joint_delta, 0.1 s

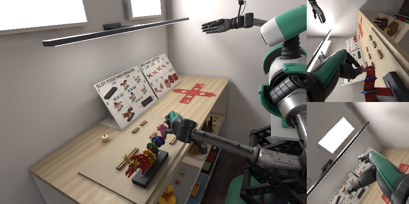R joints 28 112 24 135 -116 58 -23, 469 -229 492, 82 56 -14, 56 -83 -2, 96, tips 15 -12 123, 21 106 124, 4 106 125, -13 107 122, -28 104 102. L joints 134 110 -124 112 134 -50 -118, 464 372 132, 76 -13 -64, 1 98 -18, 0, tips 15 -40 124, 16 -54 126, 6 -45 65, -10 -43 57, -22 -41 52. Torso joints 226. Base. Camera 155 941 580, 49 -76 -43, -86 -50 -10

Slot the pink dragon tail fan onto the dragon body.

L498501488498504508485500t502492497i501509497m500500500r500500500l500500500
